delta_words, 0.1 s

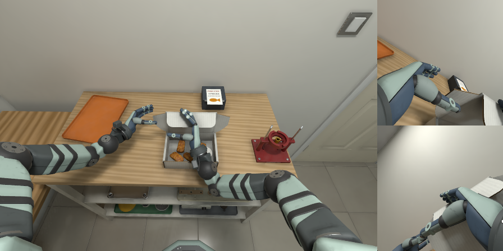R -44 498 406, -89 -24 40, 46 -49 74, 81, tips 13 -10 103, 18 89 104, 3 90 105, -8 90 102. L -147 543 486, 95 4 30, 30 -10 -95, 81, tips 12 11 103, 18 -89 104, 3 -90 106, -11 -90 102. Base. Head 0 52. Camera 701, 0 78 62, 100 0 0

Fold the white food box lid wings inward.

R right 14 up 8 near 16 tipnear 3t500500500m500500500r498499500 L right 4 down 1 away 1t500500501i500500501m500500500r500500500 B500500500
